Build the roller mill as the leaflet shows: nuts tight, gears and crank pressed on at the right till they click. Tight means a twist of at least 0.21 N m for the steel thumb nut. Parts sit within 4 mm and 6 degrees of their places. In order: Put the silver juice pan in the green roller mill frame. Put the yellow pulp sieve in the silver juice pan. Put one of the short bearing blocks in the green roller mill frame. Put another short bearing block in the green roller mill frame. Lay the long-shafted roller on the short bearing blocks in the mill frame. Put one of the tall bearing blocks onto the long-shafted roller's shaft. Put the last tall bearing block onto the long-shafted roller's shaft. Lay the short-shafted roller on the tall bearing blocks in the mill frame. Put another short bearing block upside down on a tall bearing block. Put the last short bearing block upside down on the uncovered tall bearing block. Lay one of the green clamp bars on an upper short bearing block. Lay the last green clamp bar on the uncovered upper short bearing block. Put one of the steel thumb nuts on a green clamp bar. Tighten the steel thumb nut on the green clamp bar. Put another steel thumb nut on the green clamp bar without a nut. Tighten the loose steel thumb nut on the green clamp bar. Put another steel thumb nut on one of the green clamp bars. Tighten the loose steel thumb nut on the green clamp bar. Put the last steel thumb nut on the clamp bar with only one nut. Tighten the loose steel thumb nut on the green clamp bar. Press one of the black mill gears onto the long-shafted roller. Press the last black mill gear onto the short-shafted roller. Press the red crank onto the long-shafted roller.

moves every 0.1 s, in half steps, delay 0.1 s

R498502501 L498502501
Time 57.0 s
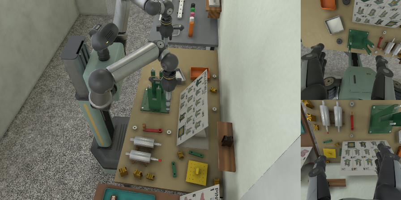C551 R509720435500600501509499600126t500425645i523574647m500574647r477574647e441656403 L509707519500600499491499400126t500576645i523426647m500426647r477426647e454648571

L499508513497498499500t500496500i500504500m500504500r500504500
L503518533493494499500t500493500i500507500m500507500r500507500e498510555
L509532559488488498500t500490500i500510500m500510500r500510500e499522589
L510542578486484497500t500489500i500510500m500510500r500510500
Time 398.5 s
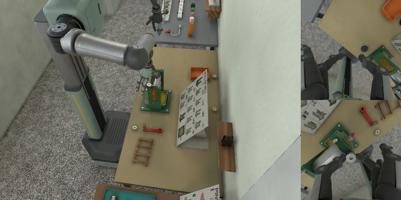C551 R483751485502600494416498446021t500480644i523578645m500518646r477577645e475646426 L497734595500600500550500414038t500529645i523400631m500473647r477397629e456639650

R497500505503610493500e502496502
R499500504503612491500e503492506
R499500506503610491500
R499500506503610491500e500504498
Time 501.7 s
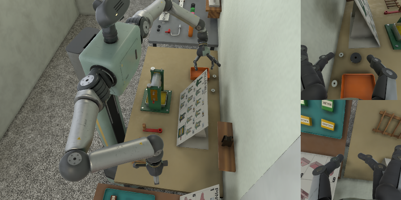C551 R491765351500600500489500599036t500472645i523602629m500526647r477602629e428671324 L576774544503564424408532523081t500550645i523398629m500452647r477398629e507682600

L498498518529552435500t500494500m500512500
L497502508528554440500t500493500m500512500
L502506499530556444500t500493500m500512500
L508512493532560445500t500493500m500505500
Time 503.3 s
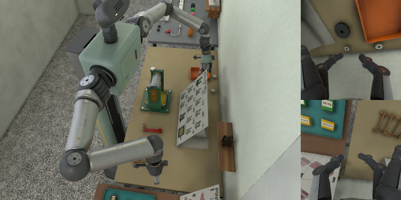C551 R490765351500600500489500599036t500472645i523602629m500526647r477602629e428671324 L585785541517593467554519582039t500530645i523397629m500473647r477399631e512693596

L514524465510536488500
L523534453514552482500r500497497
L525542448515558477500
L520544456511542483500
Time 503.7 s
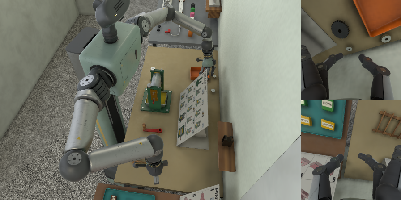C551 R490765351500600500489500599036t500472645i523602629m500526647r477602629e428671324 L589791533516594469578507563039t500529645i523397629m500473647r477399631e517703589

L515542466505518492500
L511542479503504497500
L508540486
L503524492500500500500
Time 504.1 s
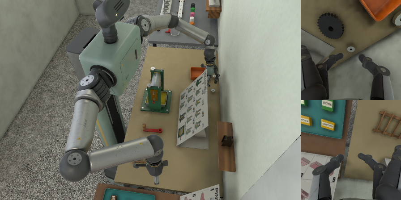C551 R490765351500600500489500599036t500472645i523602629m500526647r477602629e428671324 L592800526517594471586500551039t500529645i523397629m500473647r477399631e521711583

L499508498
L498502501
hold
hold
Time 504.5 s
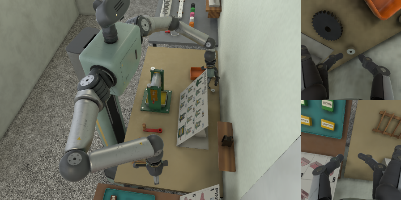C551 R490765351500600500489500599036t500472645i523602629m500526647r477602629e428671324 L593802526517594471586500551039t500529645i523397629m500473647r477399631e521712583

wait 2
L500516496
L502532489
L503538486
L505534490
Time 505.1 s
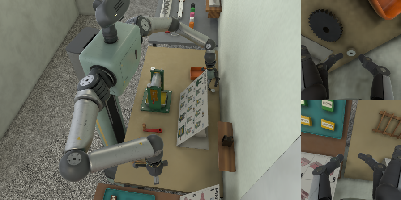C551 R490765351500600500489500599036t500472645i523602629m500526647r477602629e428671324 L593806524517594471586500551039t500529645i523397629m500473647r477399631e522715580

L502520495
L499508498
L498502501
hold
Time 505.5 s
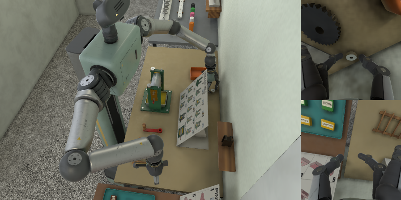C551 R490765351500600500489500599036t500472645i523602629m500526647r477602629e428671324 L594810523517594471586500551039t500529645i523397629m500473647r477399631e522716579

hold
hold
hold
L500500500
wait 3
Lt500497500m500504500r500498498
Lt500493500m500507500
Lt500490500m500510500
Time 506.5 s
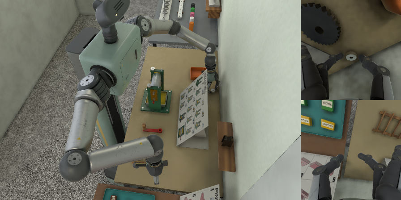C551 R490765351500600500489500599036t500472645i523602629m500526647r477602629e428671324 L594810523517594471586500551034t500527645i523397629m500476647r477400631e522716578

Lt500495500m500505500
Lt500495500m500505500
Lt500498500m500504499
Lt500493498i500502502m500511496r500499499
Lt500489496i500506505m500518493r500503502
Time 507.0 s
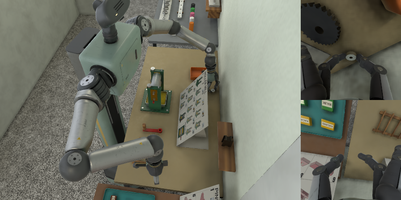C551 R490765351500600500489500599036t500472645i523602629m500526647r477602629e428671324 L594810523517594471586500551023t500522645i523397629m500481647r477400632e522716578

Lt500487495i500508507m500519492r500506505
L498500501t500487495i500507506m500519492r500506505
Li500506505r500504503
Li500506504r500504503
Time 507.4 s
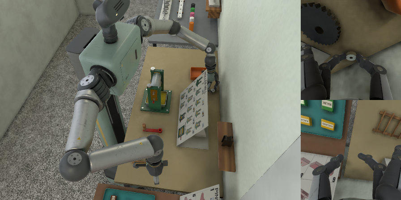C551 R490765351500600500489500599036t500472645i523602629m500526647r477602629e428671324 L594810523517594471586500551021t500521644i523405636m500483646r477407637e522716578

Li500505503
L495488504
L492464512i500505503
L485440527499494503500i500507504
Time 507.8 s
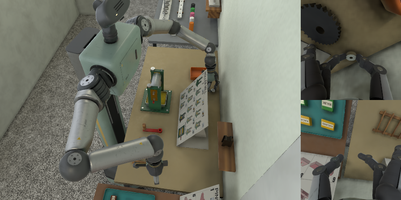C551 R491765351500600500489500599036t500472645i523602629m500526647r477602629e428671324 L594808523517594471586500552021t500521644i523411639m500483646r477410640e521714581

L477420541496482506500
L473412551494468511500
L470416556491456514500i500503502r500501500
L473428553491456514500
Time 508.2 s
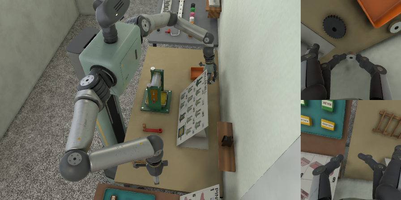C551 R490765351500600500489500599036t500472645i523602629m500526647r477602629e428671324 L589790533518594471575506566021t500521644i523417643m500483646r477411640e515700592

L478446543492466514500
L487468527495478508500i500500499r500504502
L494488511i500499499r500506503
Li500500499r500506504
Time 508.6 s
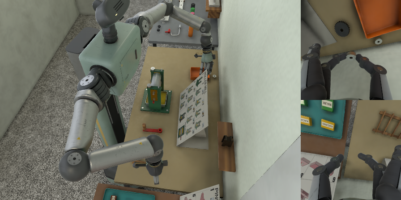C551 R490765351500600500489500599036t500472645i523602629m500526647r477602629e428671324 L585780540518594471558514581021t500521644i523419644m500483646r477414641e512691596

Li500503501m500519493r500505503
hold
R498498501 L498496501i500503501r500501500
R498488501e500486500 L498488501e502486499
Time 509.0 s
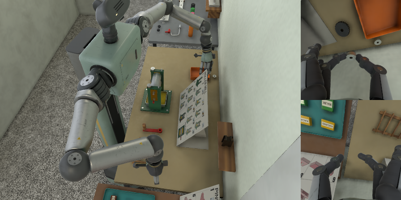C551 R490765351500600500489500599036t500472645i523602629m500526647r477602629e428671324 L585780540517594470558515580021t500521644i523421644m500483646r477419644e512691596

R498474501e500470500 L498474501r500501500e502472499
R498462501e500462500 L498460501e502462499
R498452501e498460501 L498452501r500503501e500456500
R497452499e498458501 L498452501e500456500
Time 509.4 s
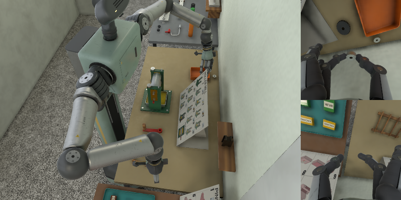C551 R491758351500600500489500599036t500472645i523602629m500526647r477602629e427663324 L585773540518594470558515580021t500521644i523423645m500483646r477420644e512683596

R497458499e500456500 L498458501e502458499
R498462501e502458499 L496462500e502460499
R500460500e502456499 L498458501e502458499
R498458501e502456499 L498458501e502456499
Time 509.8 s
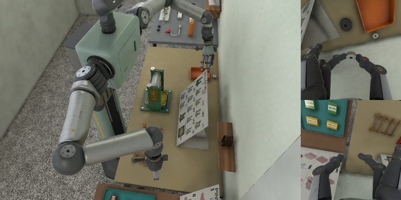C551 R490748351500600500489500599036t500472645i523602629m500526647r477602629e427654324 L585763540517594470558515580021t500521644i523423645m500483646r477423645e511674596

R498458501e500456500 L500456500e502456499
R498460501e500458500 L498460501e502460499
R498462501e500460500 L496462501e500462500
R498464501e500460500 L498462501e502460499
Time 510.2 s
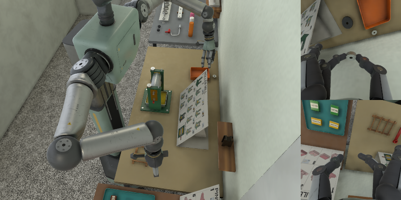C551 R491739351500600500489500599036t500472645i523602629m500526647r477602629e427645324 L586754540517594470558515580021t500521644i523423645m500483646r477423645e512665596

R498470501e502464499 L498468501e502464499
R497482499e502470499 L497480499e501474497
hold
R498500501
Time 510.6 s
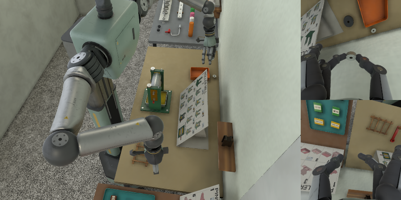C551 R491733351500600500489500599036t500472645i523602629m500526647r477602629e428638324 L585748540517594470558515580021t500521644i523423645m500483646r477423645e512659596

hold
hold
hold
B498500501
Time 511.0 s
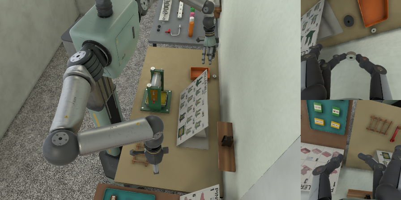C551 R491733351500600500489500599036t500472645i523602629m500526647r477602629e428639324 L585748540518594470558515580021t500521644i523423645m500483646r477423645e512659596

L498500501 B489502507
B475506517
B461509526
B451510532
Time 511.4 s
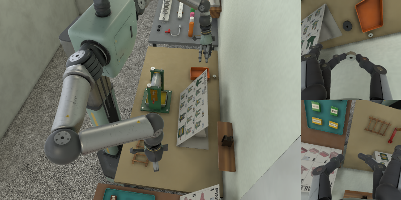C551 R489734359500600500484500599036t500472645i523602629m500526647r477602629e426639329 L575748552518594472554514583021t500521644i523423645m500483646r477423645e498659605

B444511536
B442511538
B444511537
B451510533
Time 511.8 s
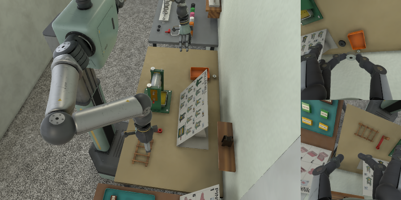C551 R478733379500600500473500596036t500472645i523602629m500526647r477602629e421639343 L542748581522594473544515588021t500521644i523423645m500483646r477423645e461659624

B462508526
B474505518
B489502507
hold
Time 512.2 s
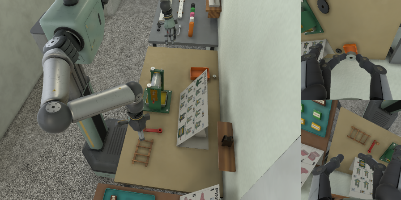C551 R472732389501600500468500595036t500472645i523602629m500526647r477602629e418639349 L525747594524594474540515591021t500521644i523423645m500483646r477423645e442659632

hold
hold
hold
hold
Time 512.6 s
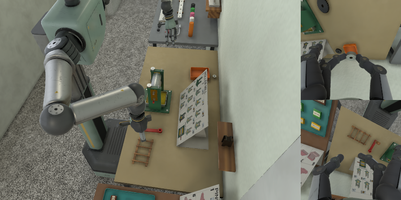C551 R474733388500600500468500595036t500472645i523602629m500526647r477602629e418639349 L527748593523594475540515591021t500521644i523423645m500483646r477423645e442659632

hold
hold
hold
hold
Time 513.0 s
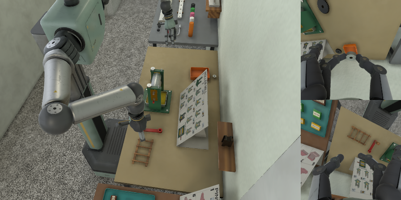C551 R474733388500600500468500595036t500472645i523602629m500526647r477602629e418639349 L526748593523594475540515591021t500521644i523423645m500483646r477423645e442659632

L490496475502492502500
L484492448503482504500
L477490421503474506500
L473488403505468507500
